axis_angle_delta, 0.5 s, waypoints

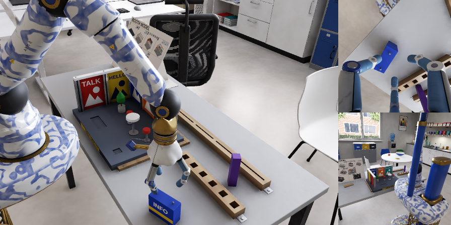R 373 -296 111, 0 0 -100, 94 34 0, 66, tips 0 -41 146, 35 21 147, -35 20 146. Base. Camera 42 -822 735, 46 71 -54, 85 -53 2

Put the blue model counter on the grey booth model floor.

position: -0.5 -2.3 -0.1; rotation: -0.89 -0.13 -0.43 0.5; gripper: 6.6; thumb: 0.0 0.0 0.0; index: -0.1 0.0 0.0; middle: 0.1 0.0 0.0
base: 0.0 0.0 0.0
